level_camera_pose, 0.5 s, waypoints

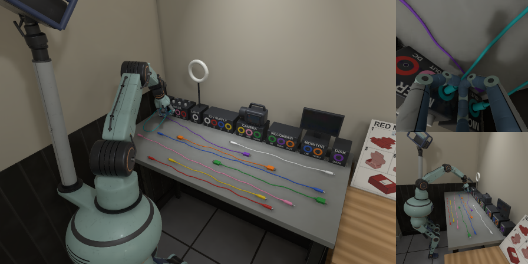R -221 753 1372, 15 96 25, -93 6 36, 0, tips 0 -10 132, 0 0 131, -4 5 131. Base. Camera 786, -2 54 84, 100 4 0
R445688593515596525407506536000t500500500i500500500m500500500 B500500500

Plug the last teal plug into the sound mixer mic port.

R445688593515596525407506536025t500489501i521512501m489504501
